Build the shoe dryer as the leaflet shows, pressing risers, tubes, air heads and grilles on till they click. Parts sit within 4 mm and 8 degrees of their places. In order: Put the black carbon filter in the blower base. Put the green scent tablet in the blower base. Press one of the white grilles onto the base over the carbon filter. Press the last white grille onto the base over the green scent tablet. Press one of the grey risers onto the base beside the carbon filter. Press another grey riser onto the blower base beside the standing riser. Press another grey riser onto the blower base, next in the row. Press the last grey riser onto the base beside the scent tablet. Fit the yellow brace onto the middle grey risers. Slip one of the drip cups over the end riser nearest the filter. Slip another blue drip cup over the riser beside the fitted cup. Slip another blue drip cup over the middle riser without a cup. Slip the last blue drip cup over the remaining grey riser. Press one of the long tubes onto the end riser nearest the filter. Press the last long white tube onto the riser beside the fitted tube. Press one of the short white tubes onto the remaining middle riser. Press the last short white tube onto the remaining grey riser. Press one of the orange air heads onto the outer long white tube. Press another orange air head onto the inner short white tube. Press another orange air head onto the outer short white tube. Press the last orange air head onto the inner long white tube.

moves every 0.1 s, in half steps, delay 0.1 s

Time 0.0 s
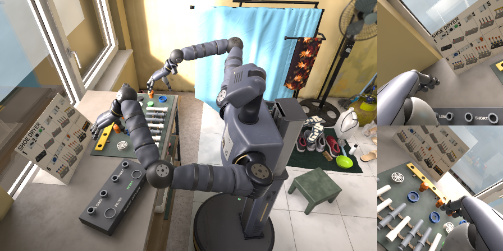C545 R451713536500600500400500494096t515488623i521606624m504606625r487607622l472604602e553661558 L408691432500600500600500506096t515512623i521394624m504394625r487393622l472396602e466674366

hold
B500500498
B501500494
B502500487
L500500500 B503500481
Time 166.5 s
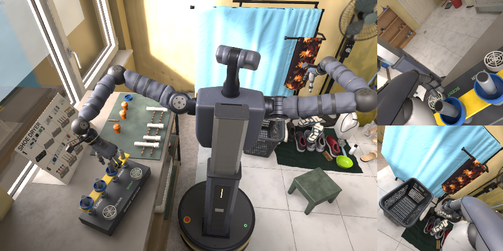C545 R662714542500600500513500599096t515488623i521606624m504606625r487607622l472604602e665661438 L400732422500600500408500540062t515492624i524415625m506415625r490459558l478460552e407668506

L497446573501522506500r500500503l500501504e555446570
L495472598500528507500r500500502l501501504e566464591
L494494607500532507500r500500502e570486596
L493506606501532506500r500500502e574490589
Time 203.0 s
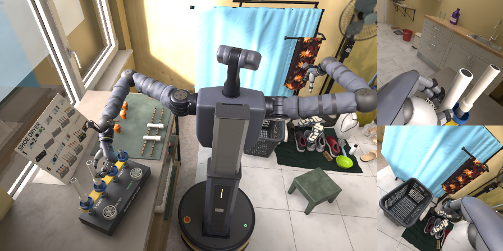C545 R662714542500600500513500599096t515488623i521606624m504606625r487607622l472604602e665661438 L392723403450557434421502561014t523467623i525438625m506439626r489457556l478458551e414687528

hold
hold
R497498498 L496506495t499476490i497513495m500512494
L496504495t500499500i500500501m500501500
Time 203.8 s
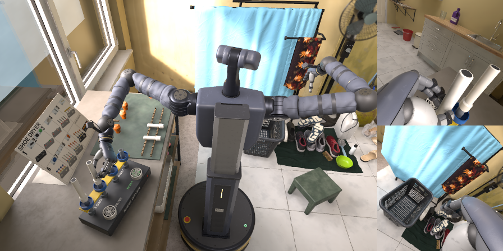C545 R662714543500600500513500599096t515488623i521606624m504606625r487607622l472604602e665661439 L392723403450557435421502561018t523470624i525436626m506438626r489457556l478458551e414687527

L511484516t495508501i499494500m500491500r501503503l500500503
L525468535t494505501m500494500r500502506l501501503
L536462560504504493500t495502501r500501504l501502506
L537462577508510484500r500500503
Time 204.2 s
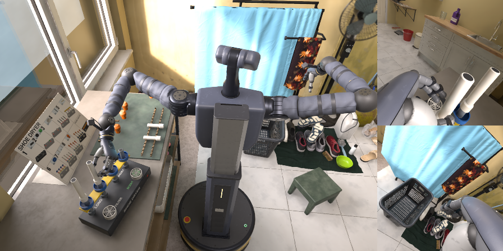C545 R662714542500600500513500599096t515488623i521606624m504606625r487607622l472604602e665661439 L394720406450557435421501561033t519477624i524429626m506429626r490460559l478459554e417686531

L529474582510514476500t498500500r500500502l500500503e568474561
L518490577511516471500r500500502l500500502e564476549
L512500571513518468500r500500502
L509504569513518468500r500500502
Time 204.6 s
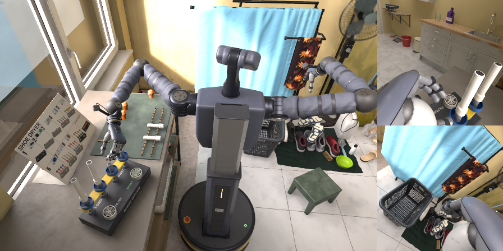C545 R662714542500600500513500599096t515488623i521606624m504606625r487607622l472604602e665661438 L401715426456571445430510570034t515478624i524429625m506428626r490460563l478460558e434679546

L509508569515516469500r500500502l501501501
L510512570515516469500r500500502e552480526
L512516571513518468500e557478526
L517520572513518468500e558484524
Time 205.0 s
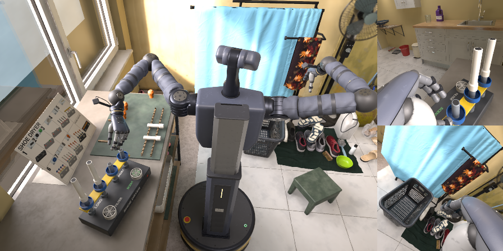C545 R662714542500600500513500599096t515488623i521606624m504606625r487607622l472604602e665661438 L403717439466584457441517579034t515478624i524429625m506428626r490460565l479461560e443677551

L523526576513518468500
L526534580513518468500e564512526
L530540580513518468500e563516523
L534546578515518469500e561498515
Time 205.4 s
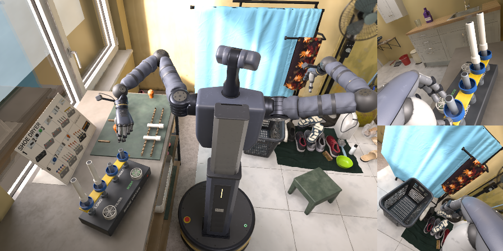C545 R662714542500600500513500599096t515488623i521606624m504606625r487607622l472604602e665661438 L408723456482593469457521588034t515478624i524429625m506428626r490460566l479461560e456676557

L535548572515518469500e554484508
L534548566515520469500e547480504
L533548563515520472500e544478501
L535548562515520472500e538480500
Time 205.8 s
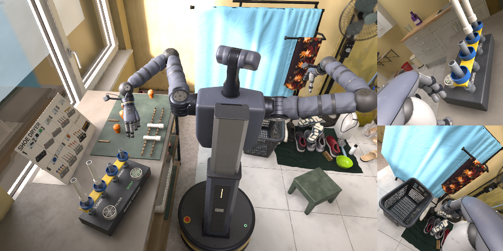C545 R662714542500600500513500599096t515488623i521606624m504606625r487607622l472604602e665661438 L417733473501598479475520595034t515478624i524429625m506428626r490460566l479461560e469675559

L534548559515520472500e530478497
L532550558515522472500e524476496
L533554556515522472500
L533556556515520472500
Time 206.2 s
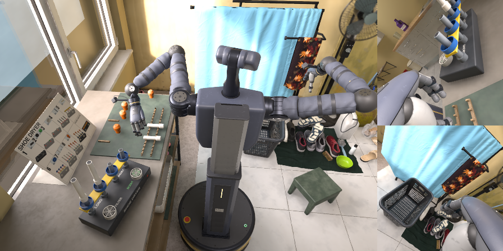C545 R662714542500600500513500599096t515488623i521606624m504606625r487607622l472604602e665661438 L425744486520597488494513599034t515478624i524429625m506428626r490460566l479461560e476671559

L531562552514518474500
L525562546512516477500e493500500
L516556531510512485500e487506501
L509544515505506492500e485512502
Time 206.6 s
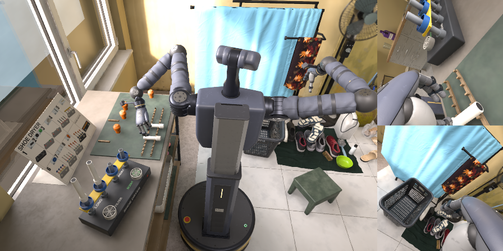C545 R662714542500600500513500599096t515488623i521606624m504606625r487607622l472604602e665661438 L432757498537593494510503599034t515478624i524429625m506428626r490460566l479461560e478670559

L503524507
hold
L500500500
hold
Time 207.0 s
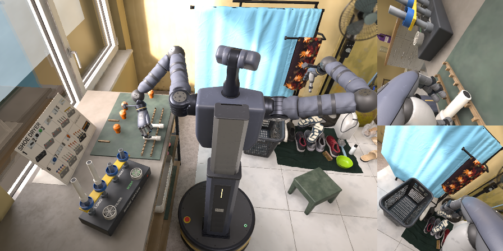C545 R662714542500600500513500599096t515488623i521606624m504606625r487607622l472604602e665661438 L434763500540591495512500599034t515478624i524429625m506428626r490460566l479461560e476672560

L501502498
L499510497
L499518494
L498526496
L499530497500498500500
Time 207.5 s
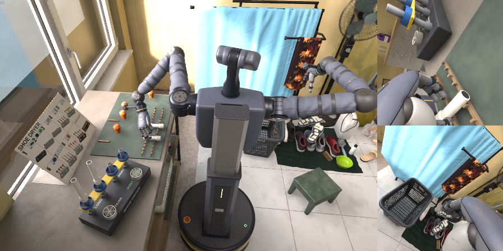C545 R662714542500600500513500599096t515488623i521606624m504606625r487607622l472604602e665661438 L434765499540591495512500599034t515478624i524429625m506428626r490460566l479461560e475674560

L500526500
L500518500t500496500i500505500m500505500
Lt500492500i500508500m500508500
L500504500t500495499i500503499m500503499r500500499l500500499
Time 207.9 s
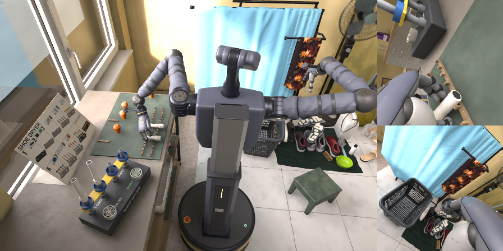C545 R662714542500600500513500599096t515488623i521606624m504606625r487607622l472604602e665661438 L434771499540591495511500599032t515477624i524430626m506429626r490460566l479461560e473678560

Lt500498500i500503500m500503500r500499500l501500500
Lt500497500i500505500m500505500r500500501l501500500
Li500504500m500505500r500500501l500500501
Lt500496500i500504500m500504500
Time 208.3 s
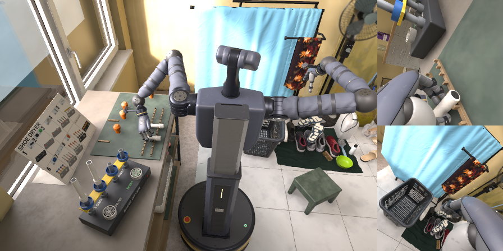C545 R662714542500600500513500599096t515488623i521606624m504606625r487607622l472604602e665661438 L434771499540591495511500599021t515472624i524436625m506435626r490460566l479461560e473678561

Lt500497499i499502499m500502499r500500499l500500499
Lt501491498i499504499m500504498r500500497l500500498
Lt501486496i499506498m500507497l501500497
Lr500500497
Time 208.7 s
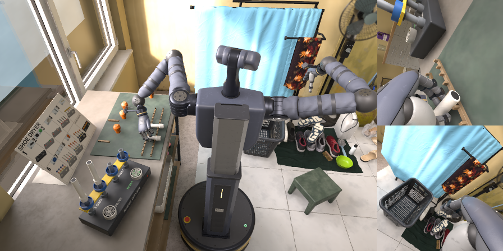C545 R662714542500600500513500599096t515488623i521606624m504606625r487607622l472604602e665661438 L434771499540591495511500599017t515470624i523438625m506437625r490460565l479461559e473678561

L500496500t501486496i499508498m500508497r500500497l501499497
L498474499r500500497e500476496
L498448496499500502500r500500497l500500498
L490428482495494508500i499507498r500500497l500500498
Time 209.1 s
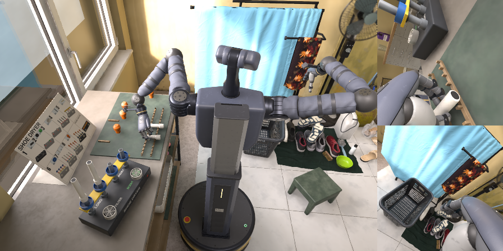C545 R662714543500600500513500599096t515488623i521606624m504606625r487607622l472604602e665661438 L433767499540591495511500599016t515470624i524439625m507438625r490460561l479460555e473676560

L480416468488486516500
L473420460483480523500r500499497l500499498e515492498
L471430456482480524500e509502501
L469438455481480523500e498514503
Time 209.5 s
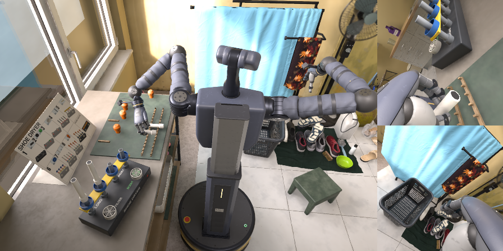C545 R662714542500600500513500599096t515488623i521606624m504606625r487607622l472604602e665661438 L428751492528595491500510600016t515470624i524439625m507438625r490460558l479460553e477671559

L469442455480480525500r500499499l500499498e492522505
L468446454481480526500e485526505
L468446454481480526500e479526503
L468442454481480526500r499499499e474520500
